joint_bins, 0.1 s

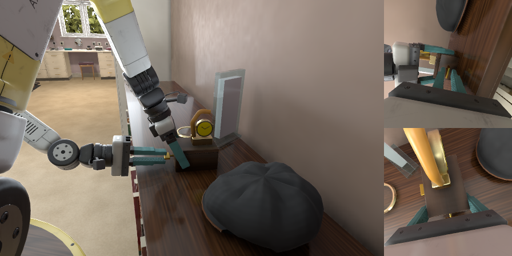R joints -14 33 -19 114 -44 33 107, 587 -281 33, 13 -41 -90, -95 -31 0, 90. L joints 25 76 48 122 -47 -36 -132, 564 -222 34, 40 -91 -14, -5 13 -99, 19. Camera -6 -387 384, 91 12 -39, 14 -99 3

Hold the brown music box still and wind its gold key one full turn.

128 128 128 128 128 128 128 185 126 128 128 126 129 128 128 44
